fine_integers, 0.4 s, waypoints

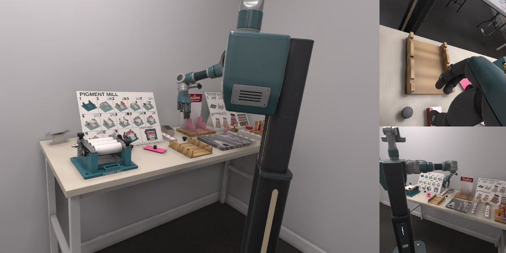R 283 -537 956, -1 0 -100, -29 96 0, 34, tips 15 22 125, 24 71 126, 6 72 125, -10 40 66, -22 39 60. Base. Camera 128 768 1213, 9 -97 -24, -99 -12 9
28261,-53722,95552,4584,-30945,-47,3439,1509,2205,12474,2413,7126,12575,642,7162,12541,-985,4006,6606,-2152,3921,5966,0,0,0

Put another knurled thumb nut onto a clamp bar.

27753,-54955,85874,4604,-30915,36,3459,1525,2206,12478,2416,7121,12577,604,7219,12488,-988,4012,6596,-2133,3939,5944,5,8,1
